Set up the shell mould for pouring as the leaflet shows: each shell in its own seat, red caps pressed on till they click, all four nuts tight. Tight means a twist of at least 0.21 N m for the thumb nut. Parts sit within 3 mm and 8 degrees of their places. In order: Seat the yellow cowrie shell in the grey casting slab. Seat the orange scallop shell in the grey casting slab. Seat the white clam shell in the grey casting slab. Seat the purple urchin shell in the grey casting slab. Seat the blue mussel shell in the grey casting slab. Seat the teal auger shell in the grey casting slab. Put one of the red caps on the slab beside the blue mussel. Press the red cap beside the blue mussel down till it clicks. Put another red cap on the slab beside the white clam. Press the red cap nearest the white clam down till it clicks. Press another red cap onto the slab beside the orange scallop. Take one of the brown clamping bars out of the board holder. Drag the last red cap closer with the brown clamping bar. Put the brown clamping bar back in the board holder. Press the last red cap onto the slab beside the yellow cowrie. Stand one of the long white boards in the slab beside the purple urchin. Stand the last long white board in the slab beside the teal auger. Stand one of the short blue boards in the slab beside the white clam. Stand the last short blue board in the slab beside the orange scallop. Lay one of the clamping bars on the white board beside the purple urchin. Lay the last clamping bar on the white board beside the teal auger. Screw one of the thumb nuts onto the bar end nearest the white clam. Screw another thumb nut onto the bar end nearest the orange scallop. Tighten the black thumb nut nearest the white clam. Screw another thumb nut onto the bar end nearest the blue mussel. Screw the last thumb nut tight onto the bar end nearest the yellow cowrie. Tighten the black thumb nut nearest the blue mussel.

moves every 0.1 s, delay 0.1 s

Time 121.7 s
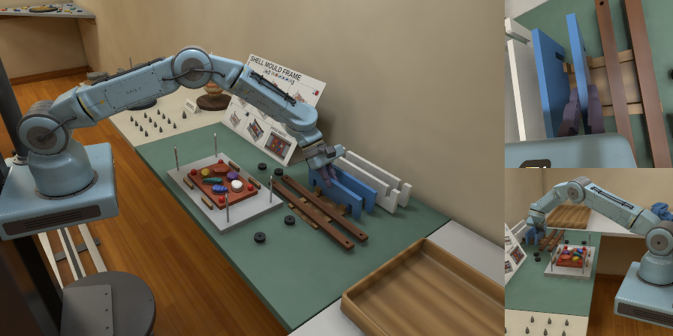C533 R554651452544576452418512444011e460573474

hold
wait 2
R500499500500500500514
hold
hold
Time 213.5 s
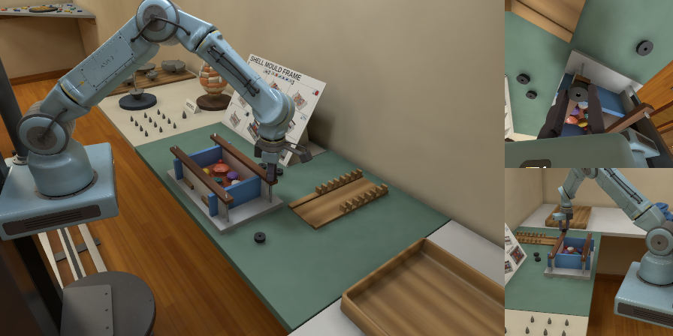C533 R510640444501600500471500404034e445545468

hold
R500494499
R499484497e494491496
R499482499500495500500e493490495
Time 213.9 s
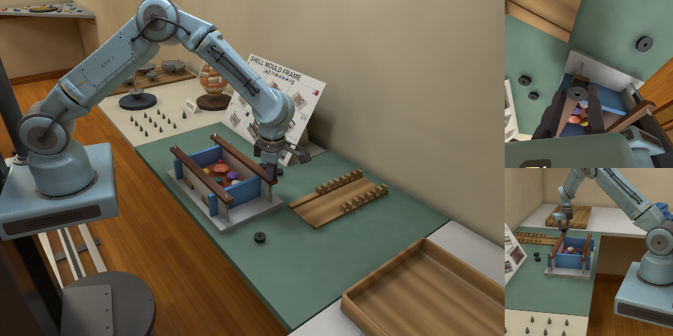C533 R510638444500600500470500405035e445545469

R499491503500486500500e495493495
R499499508500476500500
R498500510500467500500
R498499513500461500500
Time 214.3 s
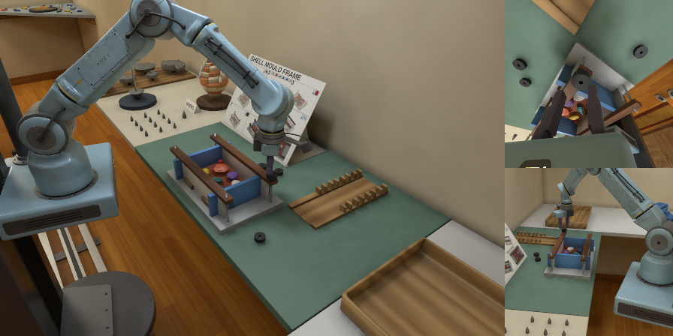C533 R510635446500600500496500400035e443542467

R500499515500458500500
R500500515500457500500
R499500515501457500500
R498500514501458500500
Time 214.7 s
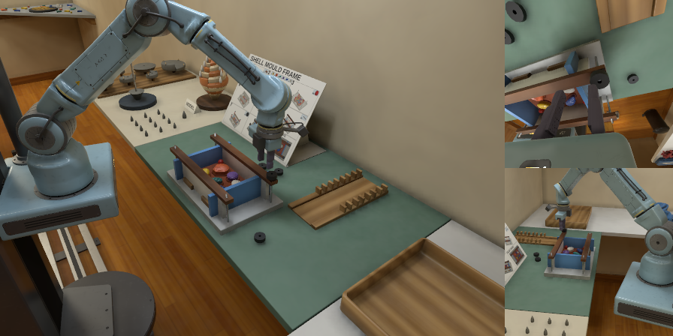C533 R509635452500600499557500418035e441540464

R498500513500458500500e498497489
R498500513500458500500
R499500513500457500500
R499500514500457500500
